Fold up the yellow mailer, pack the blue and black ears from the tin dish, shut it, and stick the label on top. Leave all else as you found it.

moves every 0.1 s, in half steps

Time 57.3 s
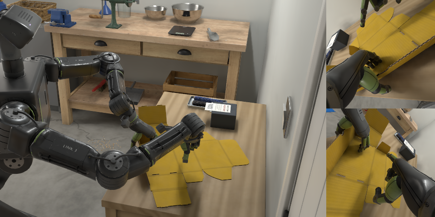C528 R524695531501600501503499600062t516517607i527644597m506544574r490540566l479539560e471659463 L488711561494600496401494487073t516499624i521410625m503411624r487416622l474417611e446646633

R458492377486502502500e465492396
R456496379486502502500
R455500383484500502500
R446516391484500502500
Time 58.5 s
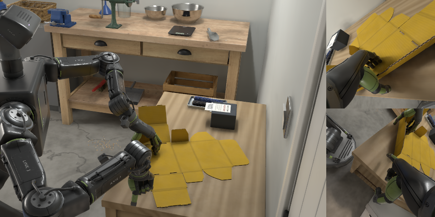C528 R485704483500597474506526597062t516517607i527644597m506544574r490540566l479539560e437655417 L488711561494600496401494487073t515499624i521410625m503411624r487416622l474417611e446647633

Lt500496501i500501500
R503490504
R503448504504498501500e504478497 Lt500494500i500503500m501501501
R503402504508498501500e506468497 Lt500492500i500504500m501502501
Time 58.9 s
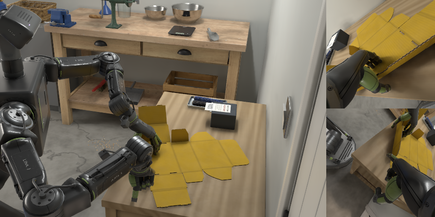C528 R485697483499597476505524597062t516517607i527644597m506544574r490540566l479539560e437653417 L488711561494600496401494487069t516495624i521412625m503411624r487416622l474417611e446647633

R502378502510498501500
R507380507510498501500 Lt499497501i500501500
R532404528510496501500 Lt499500501i500499500m501501501l499497498
R560432552510496501500 Lt499501500l499497498
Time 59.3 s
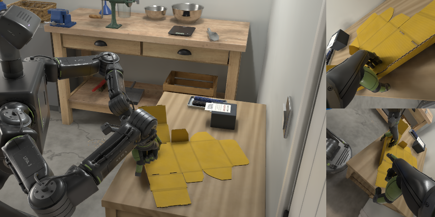C528 R490674486500599484503516599062t516517607i527644597m506544574r490540566l479539560e442648419 L488711561494600496401494487067t515494625i521413625m503410624r487416622l474417611e446647633

R583464571510498501500 Lt500501500i500498500l499497498
R592488579510498501500 Lt500501500m501501501l499496498
R595500581510498501500 Ll499496498
R594502579510498499500e563496586 Li500498500l499496498
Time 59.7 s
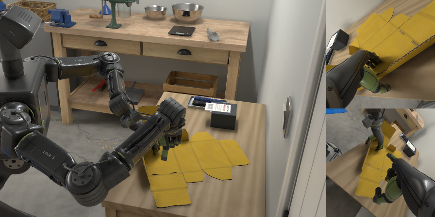C528 R509671503499600492501508600062t516517607i527644597m506544574r490540566l479539560e459650435 L488711561494600496401494487070t515497625i521413625m503411624r487416622l474417611e446647633

R594502579510498497500e558488591 Lt500499500
R594504579510498497500
R592514577510496499500 Ll499497498
R583530571510496497500 Lt500499500l499497498
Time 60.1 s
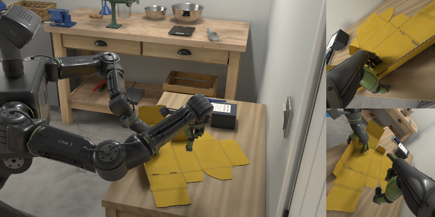C528 R528673520499600500498500600062t516517607i527644597m506544574r490540566l479539560e471647457 L488711561494600496401494487071t515497624i521413625m503411624r487416622l474417611e446646633

R558568548 Ll499497498
R530602524 Ll499496498
R511622504 Ll499496498
R504624499 Lt500499500l499496498
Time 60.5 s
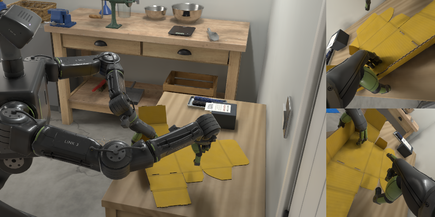C528 R534694525500600501498499600062t516517607i527644597m506544574r490540566l479539560e473654467 L488711561494600496401494487071t515498624i521412625m503411624r487416622l474417611e446646633

R502624498e488552504
R500616500e492546511 Lm501500501
R500580500e494532511
R498542500
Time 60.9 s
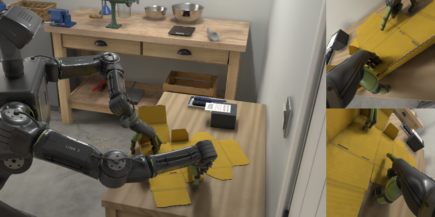C528 R535715525500600501498499600062t516517607i527644597m506544574r490540566l479539560e471664470 L488711561494600496401494487071t516498624i521413625m503411624r487416622l474417611e446647633

R500514498
hold
hold
hold
R497502508
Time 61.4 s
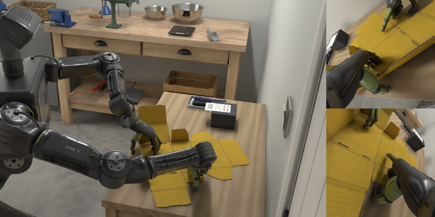C528 R535716525501600501498499600062t516517606i527644597m506544574r490540566l479539560e471664470 L488711561494600496401494487072t516498624i521412625m503411624r487416622l474417611e446647633

R496502517
R494502527
R494500529502500502500
R493488521516500502500
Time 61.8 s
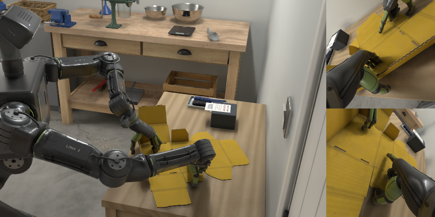C528 R534716528500600503498497600064t515515607i527644597m506544574r490540566l479539560e471664471 L488711561494600496401494487072t516498624i521412625m503411624r487416622l474417611e446647633

R493476519531500502500
R494468515536500501500
R494464517533500501500
R493468519
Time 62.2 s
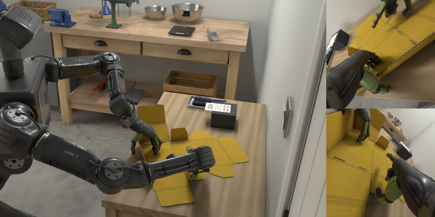C528 R533710532500597525499475597062t516517607i527644597m506544574r490540566l479539560e469668468 L488711561494600496401494487073t515498624i521410625m503411624r487416622l474417611e446647633

R496470517500500500500
R495472521488500500500
R494472529480500499500
R492474542476500500500
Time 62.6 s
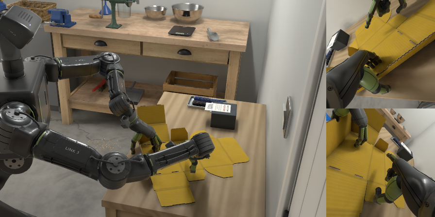C528 R532704537500599515498485599062t516517607i527644597m506544574r490540566l479539560e470665470 L488711561495600496401494487073t516498624i521410625m503411624r487416622l474417611e446647633

R490476554478500499500
R487490561e509480537
R487506561500500500500
R489524550510500501500
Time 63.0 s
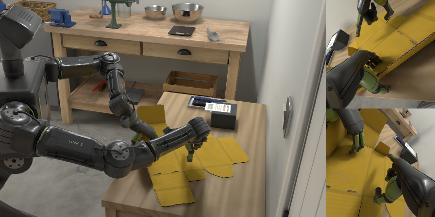C528 R530703549500600509498491600062t516517607i527644597m506544574r490540566l479539560e473661478 L488711561495600496401494487073t516498624i521410625m503411624r487416622l474417611e446647633

R492536540514500500500
R494540525514500500500
R496536517512500500500
R497522508
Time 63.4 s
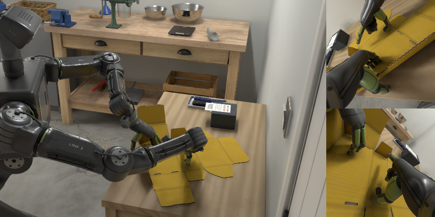C528 R529712555499598518498482598062t516517607i527644597m506544574r490540566l479539560e471667481 L488711561495600496401494487073t516498624i521410625m503411624r487416622l474417611e446647633

R498504502
R501472492496500499500
R503446481490500499500
R507426467484500498500
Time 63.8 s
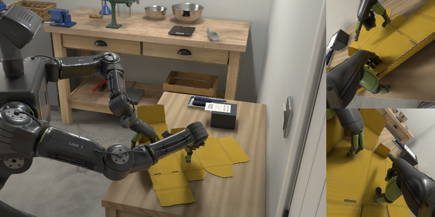C528 R529704552500599514498486599062t516517607i527644597m506544574r490540566l479539560e472665480 L488711561495600496401494487073t516498624i521410625m503411624r487416622l474417611e446647633

R505424453482500499500
R490446421482502501500e503466437
R472474391484502502500e488488403
R464490376486502502500e476500390
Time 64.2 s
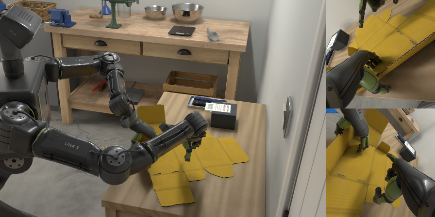C528 R526695533501600501499499600062t516517607i527644597m506544574r490540566l479539560e472658467 L488711561495600496401494487073t516498624i521410625m503411624r487416622l474417611e446647633

R462494376486500502500e469498397
R460498379486500502500
R458500381484502500500
R449516386484502500500
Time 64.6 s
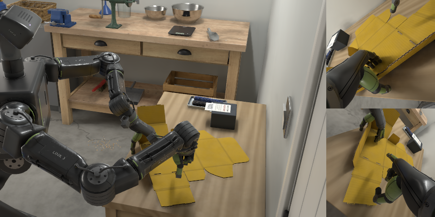C528 R517695507501599490501510600062t516517607i527644597m506544574r490540566l479539560e464658445 L488711561495600496401494487073t516498624i521410625m503411624r487416622l474417611e446647633

R440534396486500502500
R430544405486500502500
R419542415484502502500
R400526440484502502500
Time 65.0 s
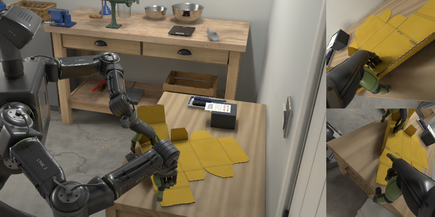C528 R501704486500598479501521598062t516517607i527644597m506544574r490540566l479539560e449659427 L488711561495600496401494487073t516498624i521410625m503411624r487416622l474417611e446647633

R392510465486502502500e432478437
R427502486490500501500e460478463
R473500498496500501500e486492488
R498498502
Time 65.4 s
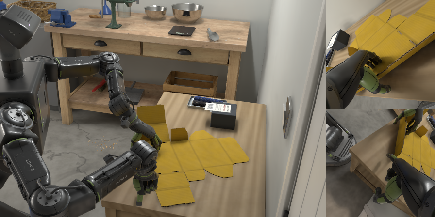C528 R489704483500597474502526597062t516517607i527644597m506544574r490540566l479539560e440655419 L488711561495600496401494487073t516498624i521410625m503410624r487416622l474417611e446647633

hold
R508498503
R552492509504498501500
R597484514510498501500
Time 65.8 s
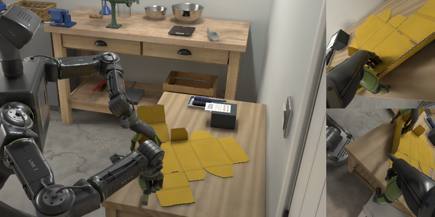C528 R496703484500597476501524597062t516517607i527644597m506544574r490540566l479539560e442656421 L488711561495600496401494487073t516498624i521410625m503410624r487416622l474417611e446647633

R620480519512496500500
R619482525512496500500
R604490547512496498500e570500581
R588498574512496498500
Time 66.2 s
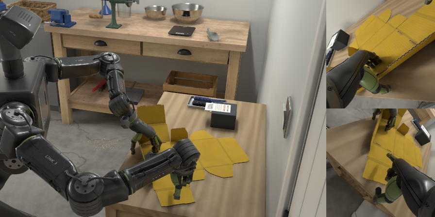C528 R519701492499599486498514599062t516517607i527644597m506544574r490540566l479539560e457658436 L488711561495600496401494487073t516498624i521410625m503410624r487416622l474417611e446647633

R567506597512496498500
R550514610512496498500
R543516613512498498500
R541520611512498498500
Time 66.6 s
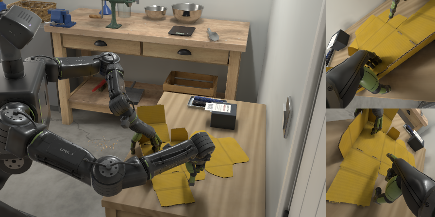C528 R530704515499600495496505600062t516517607i527644597m506544574r490540566l479539560e469660457 L488711561495600496401494487073t516498624i521410625m503411624r487416622l474417611e446647633

R531542590512496498500 L494520501
R521564564512496496500 L494524501
R511560531 L493528497
R505538509 L493530495
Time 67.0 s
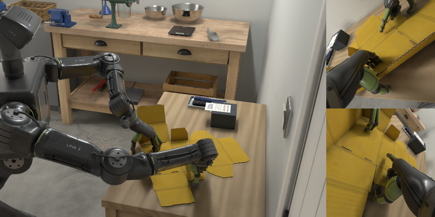C528 R534715527500600501494499600062t516517607i527644597m506544574r490540566l479539560e471663473 L488711561495600496401495487072t516498624i521411625m503411624r487416622l474417611e446647633

R502516500 L493530495
R500506498
hold
R502504498500500502500
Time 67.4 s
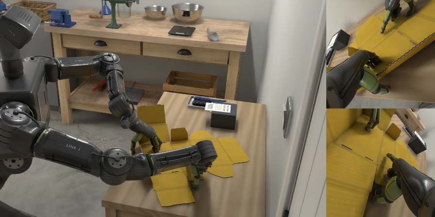C528 R534716527501600501494499600062t515517606i527644597m506544574r490540566l479539560e471664473 L488711561496600496401495487072t515498624i520411625m503411624r487416622l474417611e446647633

hold
hold
R499506506
R496508517
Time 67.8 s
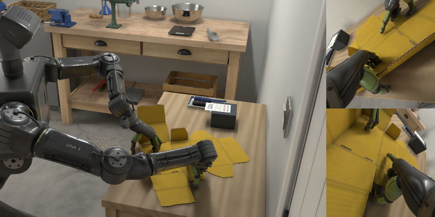C528 R534716528500600501494499600062t516517606i527644597m506544574r490540566l479539560e471664474 L488711561496600496401495487072t515498624i520411625m502411624r487416622l474417611e446647633

R493508523
R491506524502500502500
R492494517516500502500
R494480517531500504500e493512479
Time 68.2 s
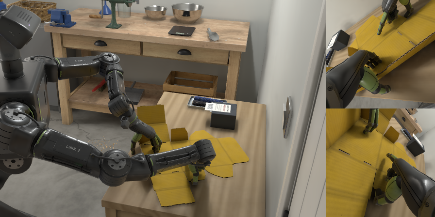C528 R533715530500600508494492600065t514514608i527644597m506544574r490540566l479539560e471665473 L489711560496600496401495487072t515498624i520411625m503411624r487416622l474417611e446647633

R496470517537500503500
R497464519533500503500
R493468523
R492470531502498502500
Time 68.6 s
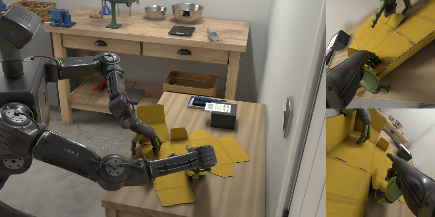C528 R533708532499597525495475597066t513513608i527644597m506544574r490540566l479539560e470666470 L489711560496600496401495487072t515498624i520411625m503412624r487416622l474417611e446647633

R490472540488498500500
R488476544482500499500
R491492536
R493506521
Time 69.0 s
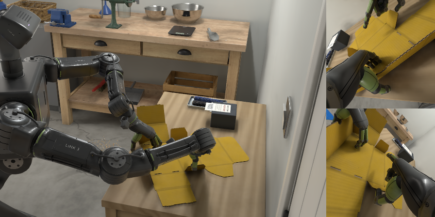C528 R532702537501599515494485599064t514515607i527644597m506544574r490540566l479539560e472662472 L489711560496600496401496487073t515498624i520410625m503411624r487416622l474417611e446647633

R496514513500500502500
hold
R496514515
R491506534492498503500
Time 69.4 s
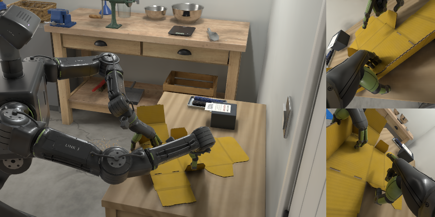C528 R532702537501599514495486599063t514516607i527644597m506544574r490540566l479539560e472662472 L488711560496600496401496487073t515498624i520410625m503411624r487416622l474417611e446647632

R486500557484498502500
R482510571
R483526565500500502500
R487540550510502503500
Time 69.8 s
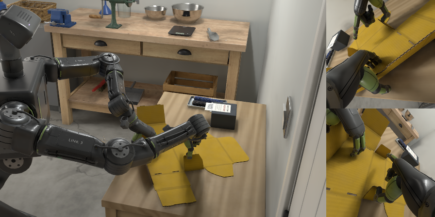C528 R529703551500600509494491599060t515519606i527644597m506544574r490540566l479539560e473661480 L488711560496600496401496487073t516498624i520410625m504411624r487416622l474417611e446647632

R491548536514502502500
R494544525516500502500
R496538517512500500500
R499524510506500501500
